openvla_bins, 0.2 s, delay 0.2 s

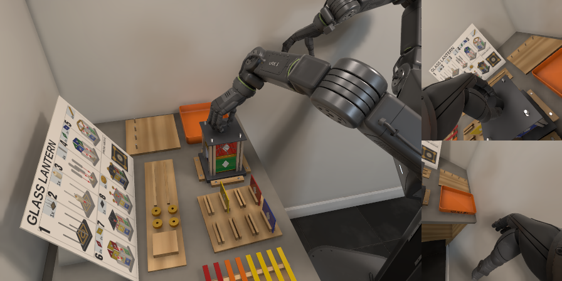R 286 -271 1022, 1 77 63, -85 -33 42, 81, tips 13 -10 103, 18 89 104, 3 90 105, -11 90 102, -24 88 86. L 33 -47 884, 1 77 64, 97 -16 19, 21, tips 13 -23 104, 18 -56 105, 3 -56 105, -10 -50 102, -24 -51 92. Base. Camera 695, -1 -77 -64

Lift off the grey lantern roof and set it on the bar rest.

128 128 128 128 128 128 255 128 128 128 128 128 128 128 128 128 128 128 128 128 128 128 128 128 128 128 128 128 19 128 128 128 128 128 128 128 128 128 128 128 128 128 128 128 128 128 128
